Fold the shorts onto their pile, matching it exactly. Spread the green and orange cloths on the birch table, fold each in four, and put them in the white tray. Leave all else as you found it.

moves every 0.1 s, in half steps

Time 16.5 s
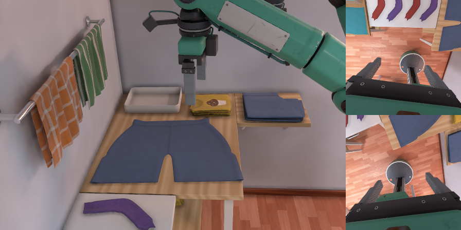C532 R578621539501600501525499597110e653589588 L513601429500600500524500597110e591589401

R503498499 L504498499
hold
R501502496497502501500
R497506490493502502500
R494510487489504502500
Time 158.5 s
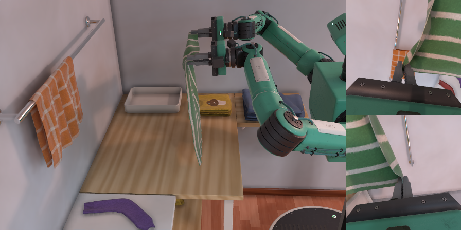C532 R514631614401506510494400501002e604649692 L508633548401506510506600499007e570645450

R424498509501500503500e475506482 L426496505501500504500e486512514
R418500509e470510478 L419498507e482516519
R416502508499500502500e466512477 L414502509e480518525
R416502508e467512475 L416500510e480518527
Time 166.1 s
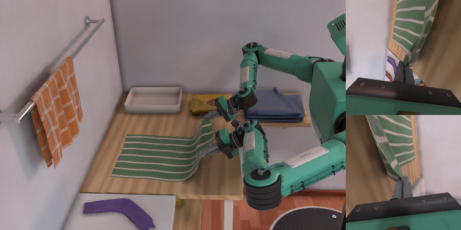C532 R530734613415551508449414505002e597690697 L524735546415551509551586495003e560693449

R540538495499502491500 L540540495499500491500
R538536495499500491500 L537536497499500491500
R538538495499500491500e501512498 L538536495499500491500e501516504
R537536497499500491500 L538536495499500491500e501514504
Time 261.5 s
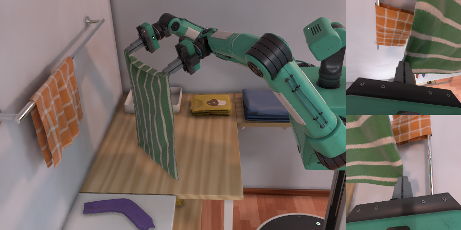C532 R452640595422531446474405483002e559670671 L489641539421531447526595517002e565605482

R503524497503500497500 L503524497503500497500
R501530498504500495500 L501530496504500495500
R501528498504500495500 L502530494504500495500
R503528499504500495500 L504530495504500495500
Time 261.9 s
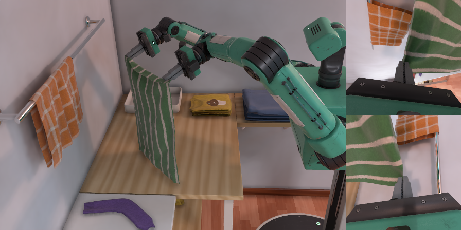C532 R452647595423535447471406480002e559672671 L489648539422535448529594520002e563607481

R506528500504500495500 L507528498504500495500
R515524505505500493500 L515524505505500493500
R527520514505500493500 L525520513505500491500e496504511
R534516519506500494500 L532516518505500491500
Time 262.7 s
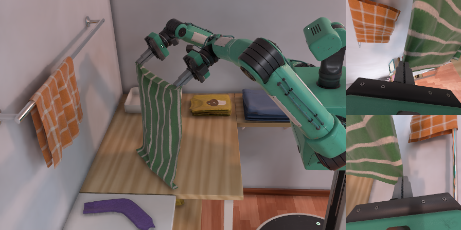C532 R462656602427547451461412474002e565675678 L499657546427547450539588527002e561608484

R540540523510500484500e523500523 L540540523509500486500e513488522
R545542523510500484500e524504522 L546544525510500484500e500500517
R544546526512500485500e524506522 L544548525512500483500e485514512
R540548525512500483500 L540548523512500483500e481516510
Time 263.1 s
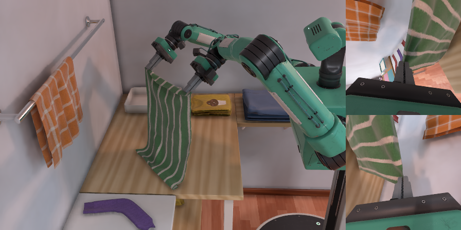C532 R470666608433558455452419467002e571675684 L508667552433559455548581533002e562608488

R542546524511500483500 L540548523511500483500
R544544525511500483500 L542546524511500483500
R544546525512498485500 L544546526510500484500
R544546525512498485500 L544544525512500485500
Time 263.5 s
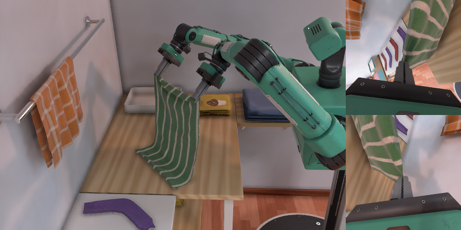C532 R479677613440569460443428461002e577676688 L517677558440569459557572539002e558611490

R544546526511500483500 L544546525512500483500
R542546524511500483500 L542548524512500483500e481520512
R542548524513500481500 L542550526511500483500e482522515
R544548525513500481500 L542548526511500481500e478524513
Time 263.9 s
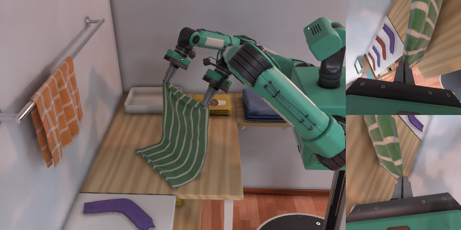C532 R488687619450579466434439456002e582678692 L525688563450579466566561544002e555615493

R544548526513500481500 L544548525513500481500
R542548526513500481500 L544548525513500481500
R544548526513500481500 L544550525512500483500
R544546526512500483500 L542550526513500481500
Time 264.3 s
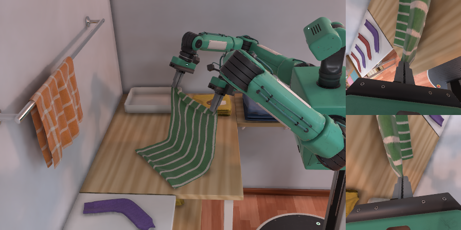C532 R497698625460588474427452451002e586679694 L534699569460588473573548549002e550620495

R542546524511500483500 L542548526513500481500e465546509
R537540520510500484500 L537540522510500484500e466544505
R529532515509500486500 L529532515509502486500e477532504
R527528514509500486500 L525528513509500488500e484524503
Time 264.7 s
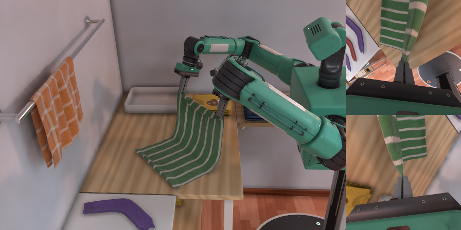C532 R503706630470593480423464448002e589681696 L541707574471593480578535552002e544628496

R527526514509500486500e504496501 L525528513509500488500
R527526514509500488500 L527528514509500488500
R523524513508500490500 L525524513509500488500
R516516508505500493500 L516514508
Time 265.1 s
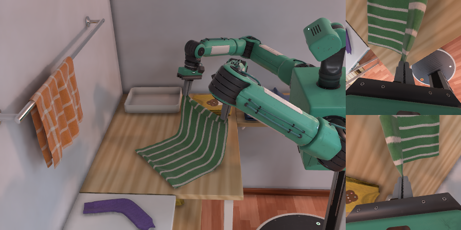C532 R508712633478596485420473446002e591681697 L546713577478596485580526554002e541633497

hold
hold
L501498496
hold
hold
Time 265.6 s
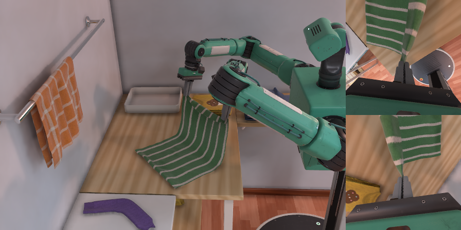C532 R509712633478597485420474446002e591681697 L546713577478597485580526554002e541633497

R501496498
R498496499 L501498498
hold
hold
R503498497
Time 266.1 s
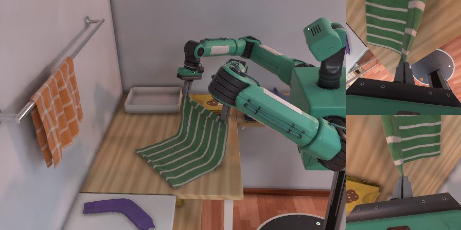C532 R508712633478596485420474446002e591681697 L546713577478597485580526554002e541633497

hold
hold
hold
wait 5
R489496490503500497500 L491498488501500496500
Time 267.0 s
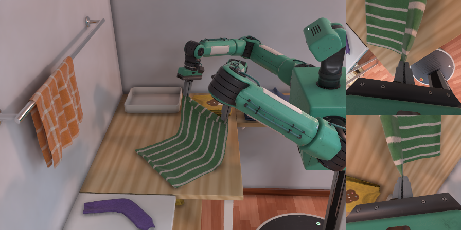C532 R508712633478597485420474446002e591681697 L546713577479597485580526554002e541633497

R478496479504498495500 L482498481504498495500
R472496473504498495500 L474498473504498495500
R471496475504498495500 L475498474504498495500
R472494477504498495500 L478496477504498495500
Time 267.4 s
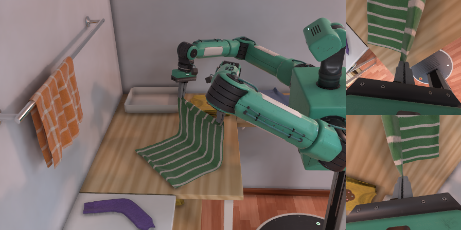C532 R502712628483598488420479444002e583680692 L540713573483598488580521556002e539635490

R474494478503498497500 L478496477503498497500
R472496477503498497500 L477496477503500497500
R473500475504500495500 L475500476504500495500
R470514472506500496500 L471516475504498495500e488518470
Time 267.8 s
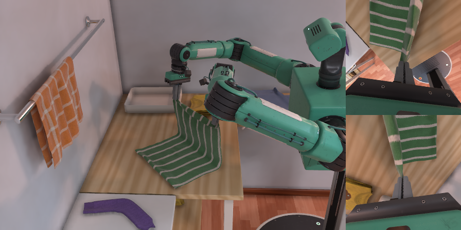C532 R496712624486599490419483443002e575679687 L535713568486599490581517557002e537638483

R465532472505500498500 L468532471502498494500e485524471
R463542472505500498500 L465540472504500495500e485532471
R465542472507500498500 L463542472504500495500
R466542471507500498500 L463542472503500497500
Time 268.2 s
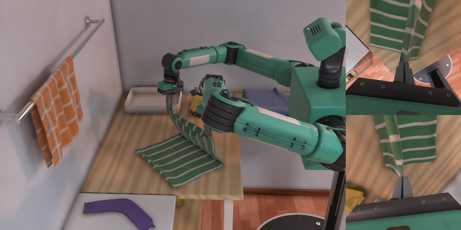C532 R488721618488599494419487442002e566681680 L527722562490599492581513558002e534644476

R464540470505500498500 L466542471503500497500
R463540472505500498500 L465542472504500495500
R463542472507500498500 L463542472504500495500
R466542471507502498500 L463542472503500497500
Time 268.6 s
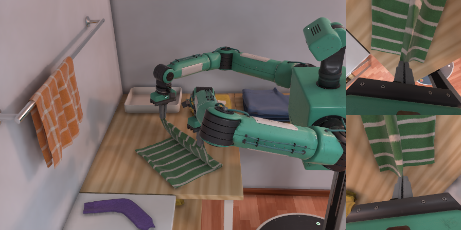C532 R479730613491600498419491442002e559684672 L519732557493600495581509558002e532651470

R466540471505502498500e464508453 L465542472503500497500e492532476
R469536474505500498500 L468536476503500497500e494526481
R472534477506500500500 L472534477503500497500
R473534480506500500500 L474532478503500497500
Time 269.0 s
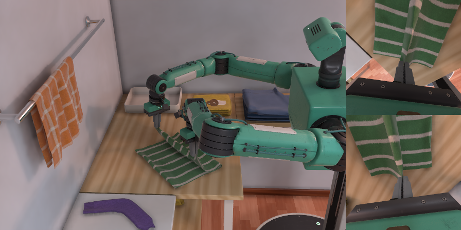C532 R473739607492600502418495442002e552685663 L512740552496600497581505558002e530657465

R473532480506500500500 L472532477501500496500
R474530478506500500500 L471532479501500496500
R474532478506500500500 L473534480503500497500
R473532480506500500500 L473532480
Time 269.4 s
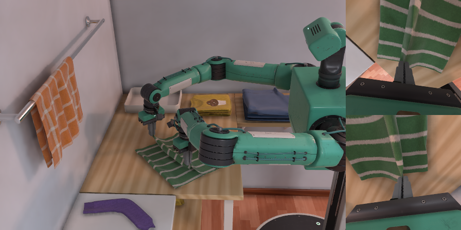C532 R466746603493600507418498442002e547688654 L506747547498600499582502558002e529663462

R474534478506500500500 L474532478503500499500
R474532478508500503500 L473532480503500497500
R475530480506500502500 L475532480e498522495
R479524482504500501500 L478526484
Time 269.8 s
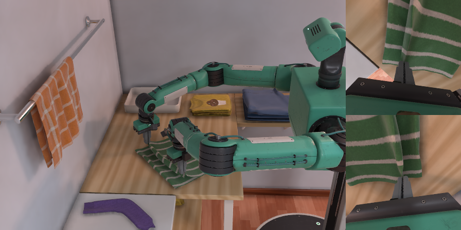C532 R460753599492599511418500442002e543692645 L500754543500600500582500558002e529668459

R483520488 L483518488500500500500
R487516489502500501500 L485516488
R487516489502500501500 L485516488
R487516489 L487516489
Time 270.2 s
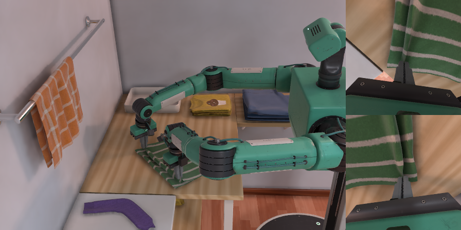C532 R457757596492599512418500442002e541694639 L497758541500600500582500558002e529671458

R487516489501500503500 L487514489
R491512490 L489514490
R492510493 L492512493
R494508494 L494510494
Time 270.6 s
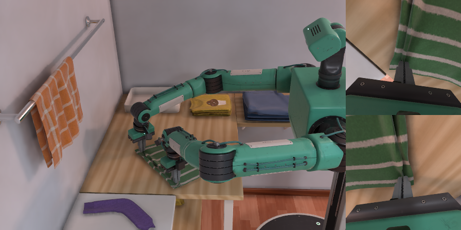C532 R454760595491599512418500442002e540696635 L494761539500600500582500558002e529673458

R494508494 L494508494
L495504496
hold
hold
hold
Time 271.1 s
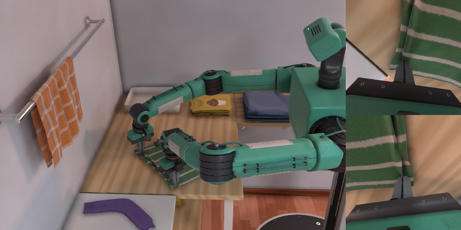C532 R454761594491599512418500442002e539696633 L493762538500600500582500558002e529674457

hold
hold
L504498501
hold
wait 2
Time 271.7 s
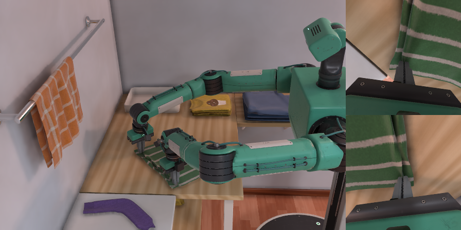C532 R454761594491599512418500442002e539696633 L493762538500600500582500558002e529674458

R509478505496500501500e500484511 L505478504497500501500
R514456509491502501500e505480527 L508456507496502505500
R516442514489504502500e512478538 L511442510495504507500
R519444513489502500500 L512442509495504507500
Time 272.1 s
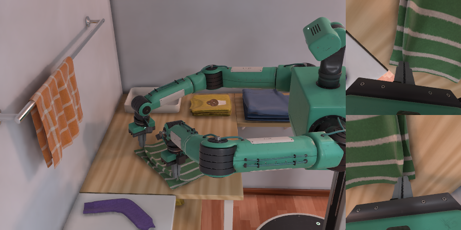C532 R456752596490599507418495444002e541692639 L495754540496600497583504556002e529669458

R517442512489502500500 L510444508496502505500
R517444511489502502500 L510446508496502505500
R517446511489502502500 L510446508495504507500e507464511
R517444511489502500500 L510444508495504507500
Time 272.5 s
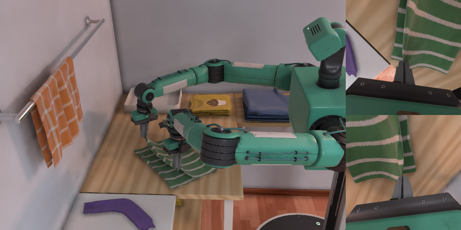C532 R459741598489599499417490445002e544689648 L496742541492600495583510554002e530661459

R517442512489504500500 L510444508495504507500
R516442510489504502500 L509442505495504507500
R505434508488504510500e514476531 L497432503493504512500e502488505
R495420507487504519500 L487422502489504519500e514448520
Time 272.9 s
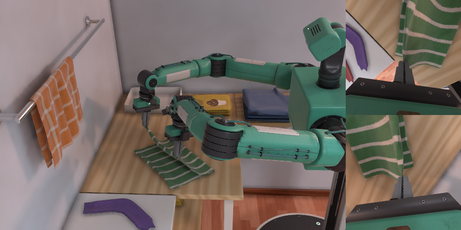C532 R460728600483598491416481449002e547685654 L496729543484598491584518551002e532655460

R492414505485504522500 L483418500487504523500e519430528
R493414508487504523500 L482412502487504525500e521436525
R490414509487504523500 L481414499487504523500e518450521
R490414505487504523500 L479414499487504523500e520452522
